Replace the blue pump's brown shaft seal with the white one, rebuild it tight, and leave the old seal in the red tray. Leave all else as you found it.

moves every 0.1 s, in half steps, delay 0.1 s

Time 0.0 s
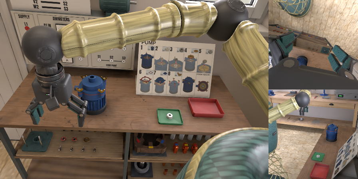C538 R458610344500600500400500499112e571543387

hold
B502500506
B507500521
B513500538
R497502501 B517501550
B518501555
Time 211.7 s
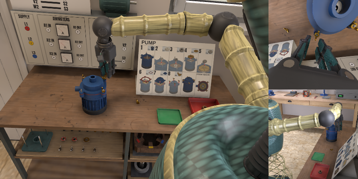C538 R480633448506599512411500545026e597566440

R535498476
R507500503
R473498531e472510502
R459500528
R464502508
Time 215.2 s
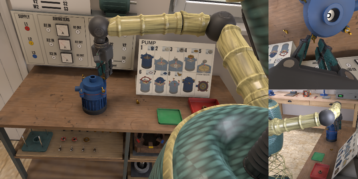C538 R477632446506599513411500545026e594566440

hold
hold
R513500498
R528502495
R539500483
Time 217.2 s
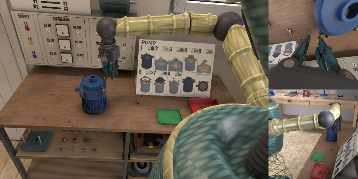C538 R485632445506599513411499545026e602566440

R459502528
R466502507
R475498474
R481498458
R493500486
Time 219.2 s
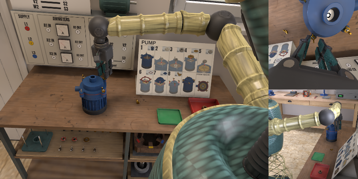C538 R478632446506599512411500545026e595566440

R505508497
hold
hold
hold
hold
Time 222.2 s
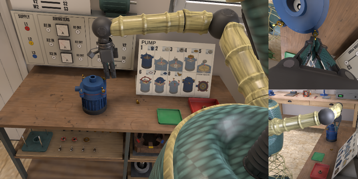C538 R484634443514599502491499600004e596563439

hold
hold
R498500501
R500488500
R503476498500504500500
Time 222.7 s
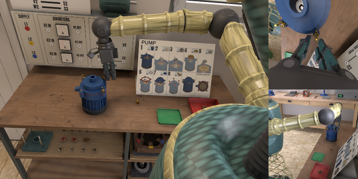C538 R484633442514599502490500600026e596563439

R523470494500518500500
R546472490498536501500
R576494484498558501500
R596522478499576498500
R599546478499580498500e601512499
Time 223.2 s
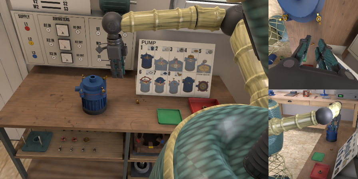C538 R496629439513599497524500597026e606559438

R593560480500576500500e598524498
R586574480499568498500
R577582481497560499500
R560590485497548499500
R544590489500534500500
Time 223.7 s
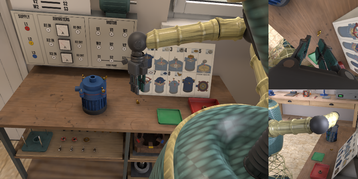C538 R520648434508599489578500563026e631564437

R523574494500520500500
R508548497500508500500
R502524496e501518504
hold
R500500500500500500500
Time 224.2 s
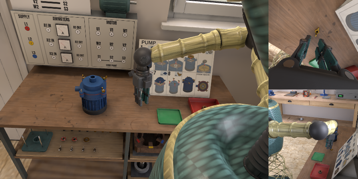C538 R524663433507599488585500552026e636572438

hold
R498502501
R498512501
R501522502
R501528502
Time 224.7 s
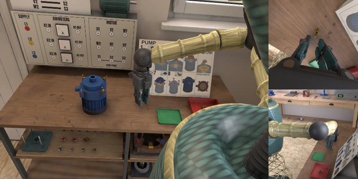C538 R524664433507599488586500552026e636573438

R498526501
hold
R500502500
R500500500500500500474
hold
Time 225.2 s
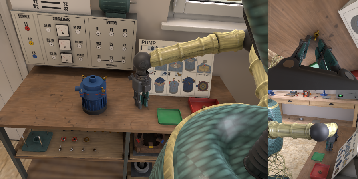C538 R524669433507599488585500552026e635575439

hold
hold
hold
hold
hold
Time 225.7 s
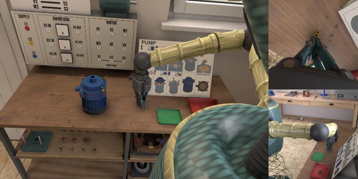C538 R524669433507599488585500552002e635575439

hold
R499494498
R499478498
R500462500
R500470500
hold
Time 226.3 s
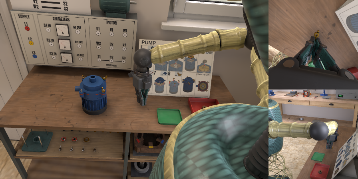C538 R524663433507599488585500552002e636572438

hold
hold
hold
R498474497
R492446496502502499500
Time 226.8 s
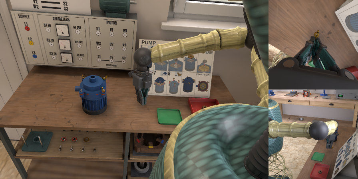C538 R524663433507599488585500552002e636572438

R479418490502506499500e493464493
R464404483499512498500e478458493
R444400478499516498500e458450495
R429406471500520500500
R419418466500524500500
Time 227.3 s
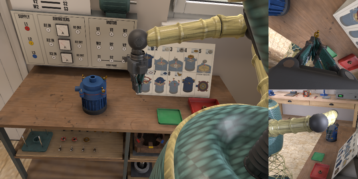C538 R515639429506599488590500543002e631561437

R409428463500528500500
R404438462498530501500
R400446460498530501500e414464491
R396456458501532502500e407470489
R392466455501532502500
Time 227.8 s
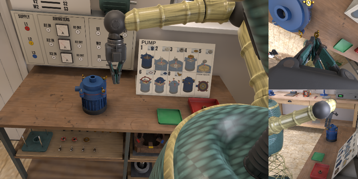C538 R489622419503599486599499517002e609548434

R391478454501534502500
R389492455501534502500
R396516458499532503500
R410536465499528503500
R444548478501518502500e443518495
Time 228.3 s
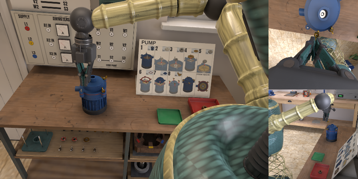C538 R460620406499599486599499486002e581542429

R476544490501508502500
R495528496
hold
R500500500
hold
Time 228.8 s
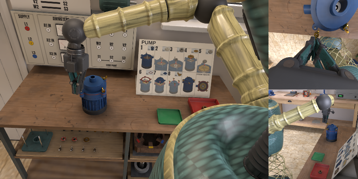C538 R455628404497599487598500480002e573545428

hold
hold
R500500500
hold
R501500502
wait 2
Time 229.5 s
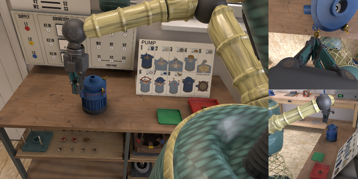C538 R455628405497599487598500480002e573545428

hold
R495504511
R492506520
R494510516
R496512508
R498510501
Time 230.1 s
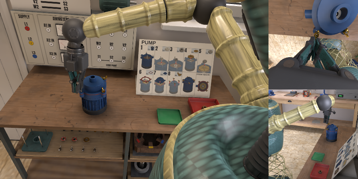C538 R453629408497599486598500480002e572546429

R500510500
R500510500
R500510500
hold
hold
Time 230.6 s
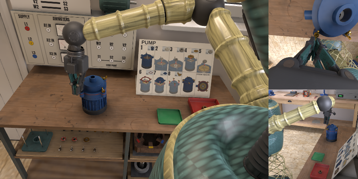C538 R453632408497599487598500480002e572548429

hold
R500506500
R500510500500500500520
R500512500
hold
hold
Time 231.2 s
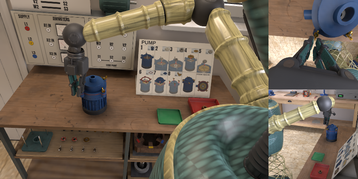C538 R453633408497599487598500480021e571548429

R499496498
R491492501
R481490504
R467494508
R461500510
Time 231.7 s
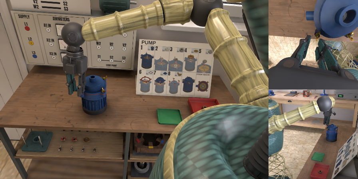C538 R451632408497599487598500480026e570548429

R492500496
R532502476
R549498479
R537496501
R519502531
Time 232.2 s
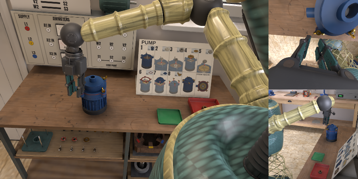C538 R453632406497599487598500480026e571547429

R507502546
R502500513499500498500
R495500475
R479500469
R464500491
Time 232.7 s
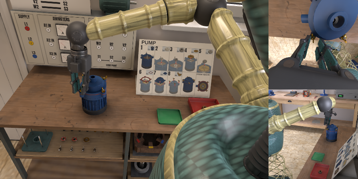C538 R455632409497599486598500480026e573547430

R456502511
R459502514
R495500496
R535500476e533494509
R548496482
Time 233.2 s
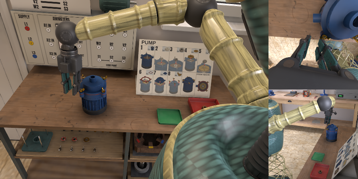C538 R447633409498599486598499480026e566549428

R537498501
R519502531
R507502546
R502500513
R495500475
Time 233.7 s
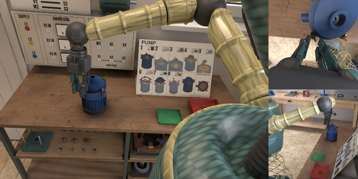C538 R455632411497599486598500481026e574549431

R479498469
R464498491
R455502512
R460502516
R495500496
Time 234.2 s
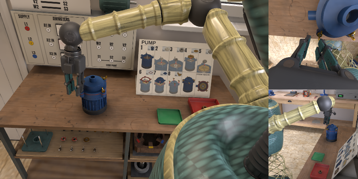C538 R449632408498599486598499480027e567549429

R535500476
R548498482
R537498501
R518502529
R507502546
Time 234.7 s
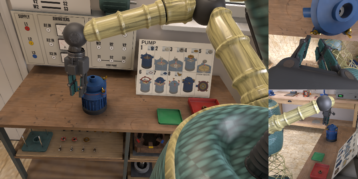C538 R455632407497599487598500480026e572547429

R501500516
R495500482
R492498471
R495498486
hold
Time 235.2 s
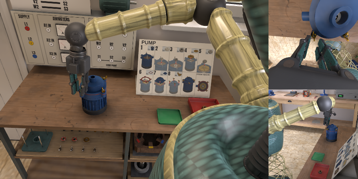C538 R455632408498599486598500481026e573547430

hold
R484500499
R469500497
R457500505
R459500511
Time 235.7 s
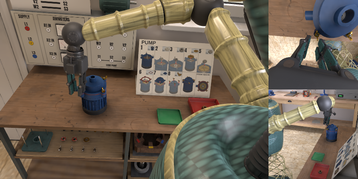C538 R452632408498599486598500480026e570548429

R493500497
R533500477e533496509
R547498480e544494511
R537498501
R519502531
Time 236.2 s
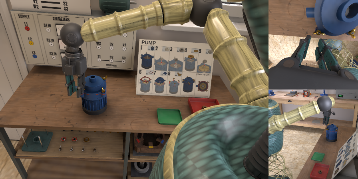C538 R453632406497599487598500480026e571548429

R507502546
R502500513
R495500475
R479500469
R464498491
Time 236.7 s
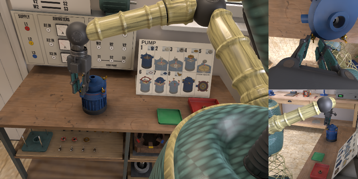C538 R455633409497599486598500480026e573548430

R457500512
R460502516
R495500496
R533502475
R547498480
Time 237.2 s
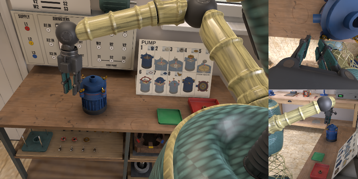C538 R447633409498599486598499480026e566549428

R537496501
R519500531
R507502546
R502500513
R495500475
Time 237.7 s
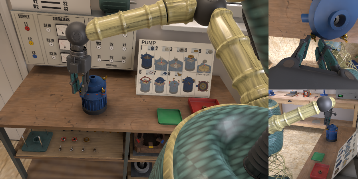C538 R455632411497599486598500481026e574548430

R479500469
R464500491
R456502511
R460502516
R495500496
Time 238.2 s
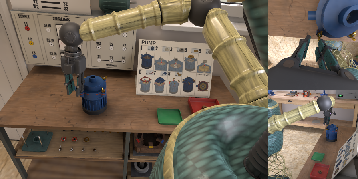C538 R449633408498599486598499480027e567549428

R533500475
R547498480
R537496501e537500511
R519500531
R508502548
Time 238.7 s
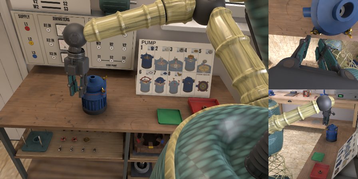C538 R455632407497599487598500480026e572547429

R500500514
R493500476
R487504467
R485506486500500500474
R493506500
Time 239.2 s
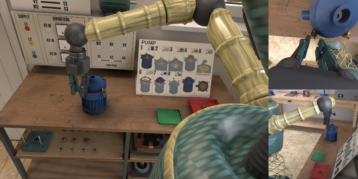C538 R454633408498599486598500480026e572548430

hold
hold
R498498501500504500500
R494498502500526500500
R488498503502550499500
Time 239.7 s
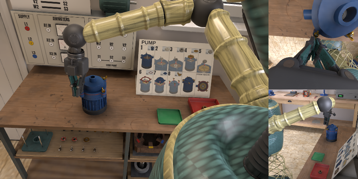C538 R453634408497599486598500479002e571549430

R485498506502564499500
R484498509501570502500
R485498510501568502500
R488498511502560499500
R492498510502548499500
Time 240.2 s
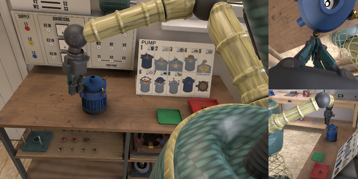C538 R450634410490599489572500431002e570541425

R494498509502534499500
R495498506501518502500
hold
R498498504
hold
